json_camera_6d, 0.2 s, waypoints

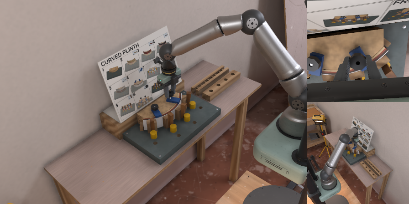R 79 -41 1591, 8 78 63, 73 -47 50, 32. Base. Camera 1958, -7 -78 -63
{"arm": {"position": [0.079, -0.041, 1.591], "rotation": [-0.680, -0.420, 0.601, 0.729, -0.472, 0.496], "gripper": 0.032}, "base": [0.000, 0.000, 0.000]}

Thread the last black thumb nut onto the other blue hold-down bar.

{"arm": {"position": [0.080, -0.035, 1.596], "rotation": [-0.680, -0.421, 0.600, 0.729, -0.472, 0.495], "gripper": 0.000}, "base": [0.000, 0.000, 0.000]}
